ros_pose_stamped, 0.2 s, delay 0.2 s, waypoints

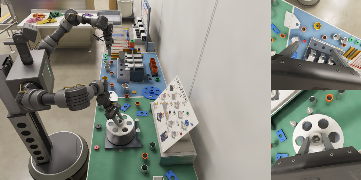R 565 -362 952, 41 -29 -86, -57 -82 0, 41. L 592 280 1123, 0 0 -100, 0 100 0, 110. Base. Camera 440 -1135 1869, 21 74 -64, 97 -25 3
right_pose: {position: {x: 0.5651, y: -0.3620, z: 0.9519}, orientation: {x: 0.921, y: -0.291, z: 0.249, w: 0.077}}
right_gripper: {position: 0.0414}
left_pose: {position: {x: 0.5922, y: 0.2796, z: 1.1233}, orientation: {x: 0.000, y: -1.000, z: 0.000, w: 0.000}}
left_gripper: {position: 0.1100}
base: {forward: 0.0000, left: 0.0000, turn_left: 0.000}

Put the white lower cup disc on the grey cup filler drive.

right_pose: {position: {x: 0.5649, y: -0.3618, z: 0.9416}, orientation: {x: 0.918, y: -0.298, z: 0.249, w: 0.078}}
right_gripper: {position: 0.0315}
left_pose: {position: {x: 0.5919, y: 0.2797, z: 1.1234}, orientation: {x: 0.000, y: -1.000, z: 0.000, w: 0.000}}
